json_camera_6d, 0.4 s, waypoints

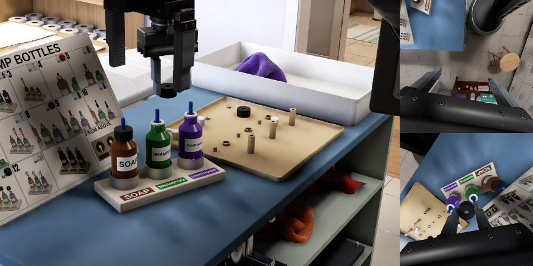R -64 -92 1281, -2 91 41, -92 15 -36, 35. L -64 -80 785, -3 91 40, 71 30 -64, 110. Base. Camera 650, 3 -91 -40
{"right": {"position": [-0.064, -0.092, 1.281], "rotation": [0.392, 0.380, -0.838, -0.920, 0.146, -0.365], "gripper": 0.035}, "left": {"position": [-0.064, -0.080, 0.785], "rotation": [0.705, -0.267, 0.657, 0.709, 0.305, -0.636], "gripper": 0.110}, "base": [0.000, 0.000, 0.000]}

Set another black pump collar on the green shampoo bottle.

{"right": {"position": [-0.084, -0.057, 1.286], "rotation": [0.453, 0.378, -0.808, -0.891, 0.162, -0.423], "gripper": 0.000}, "left": {"position": [-0.063, -0.081, 0.786], "rotation": [0.705, -0.267, 0.657, 0.709, 0.304, -0.637], "gripper": 0.110}, "base": [0.000, 0.000, 0.000]}
